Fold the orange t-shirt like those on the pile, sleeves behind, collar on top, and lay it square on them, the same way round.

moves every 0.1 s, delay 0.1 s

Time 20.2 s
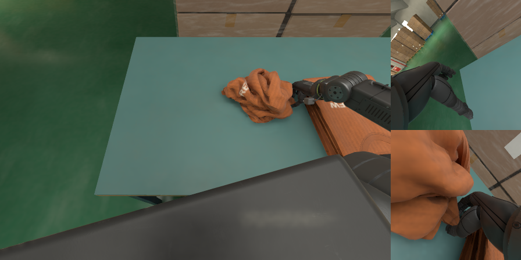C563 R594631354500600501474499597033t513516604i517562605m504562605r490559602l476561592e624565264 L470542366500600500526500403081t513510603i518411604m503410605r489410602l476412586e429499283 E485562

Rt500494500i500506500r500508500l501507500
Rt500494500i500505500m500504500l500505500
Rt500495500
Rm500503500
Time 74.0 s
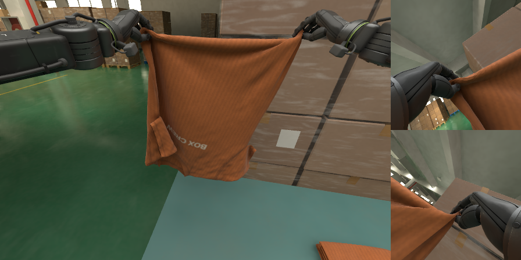C533 R574506389463546581486411544000t507544600i519544605m500550607r490540603l477542592e611521272 L470506384535548581490588453000t514457600i520447607m503451605r489457602l477456592e404515277 E497532

R518497531500498501500 L519498531502497501500
R514498525 L515499526
R510498518500499500500 L511499517
L505498508501499500500
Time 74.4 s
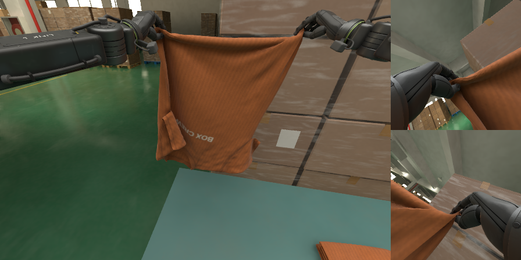C533 R581506400460546579485412544000t507544600i519544605m500550607r490540603l477542592e601519282 L476506395533547582490588454000t514457600i520447607m503451605r489457602l477456592e415516286 E497532

hold
hold
hold
hold
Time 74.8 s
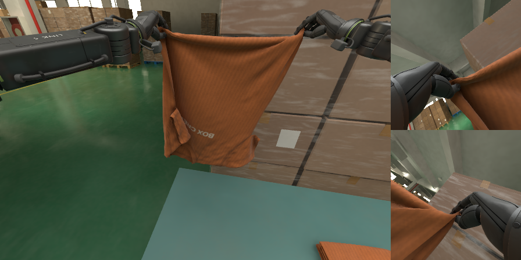C533 R582505402460546579485412544000t507544600i519544605m500550607r490540603l477542592e598520285 L478506396532547582490588454000t514457600i520447607m503451605r489457602l477456592e418517288 E497532

R499500499
hold
L498500499
hold
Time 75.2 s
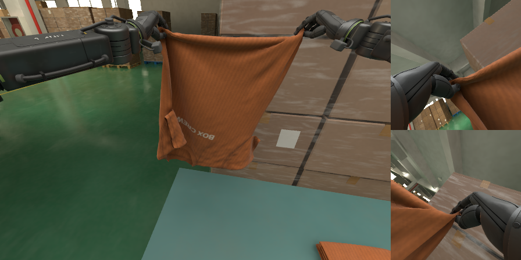C533 R582505402460546579485412544000t507544600i519544605m500550607r490540603l477542592e598520285 L478506397532547582490588454000t514457600i520447607m503451605r489457602l477456592e418517288 E497532

L498499498
hold
hold
hold
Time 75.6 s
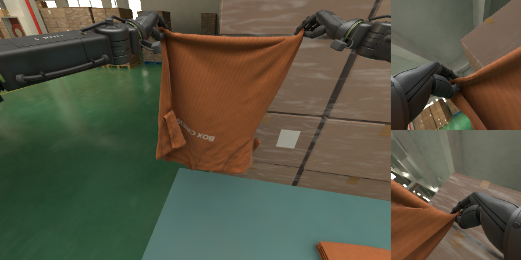C533 R582505402460546579485412544000t507544600i519544605m500550607r490540603l477542592e598520285 L477506397532547582490588454000t514457600i520447607m503451605r489457602l477456592e418517288 E497532

hold
hold
R498502497 L498502497
R498507497e498511503 L498507497e503507501
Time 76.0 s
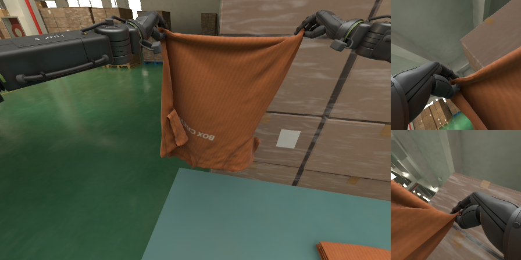C533 R582505402460546579485412544000t507544600i519544605m500550607r490540603l477542592e598520285 L477506397532547582490588454000t514457600i520447607m503451605r489457602l477456592e418517288 E497532

R499514497e498518504 L498514498e503515501
R499521498e497525504 L499521498e504522501
R499527498e498527503 L499526499e501528503
R498531498e500529502 L499530498e500531503
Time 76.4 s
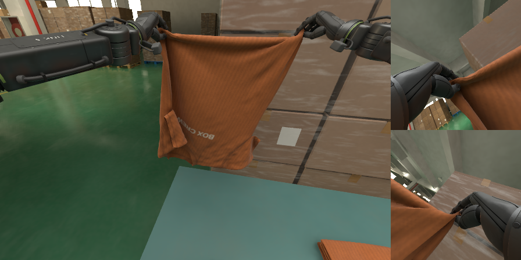C533 R582506402460546579485412544000t507544600i519544605m500550607r490540603l477542592e598520286 L477506397532547582490588454000t514457600i520447607m503451605r489457602l477456592e418516288 E497532

R498530498e500530502 L498530498e500531503
R498527497e499529503 L498528497e501529502
R499525497e498528503 L498526497e502528502
R499524497e497527503 L499525498e502528502
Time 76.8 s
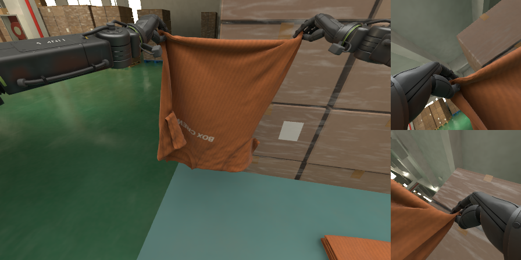C533 R582507402460547579485412544000t507544600i519544605m500550607r490540603l477542592e599520285 L477508397532547582490588454000t514457600i520447607m503451605r489457602l477456592e418517288 E497532

R499523497e497526503 L499524498e503527502
R499524498e497526503 L499524498e502527502
R499524498e497526503 L499524498e502526502
R499523498e497525503 L499523498e502526502
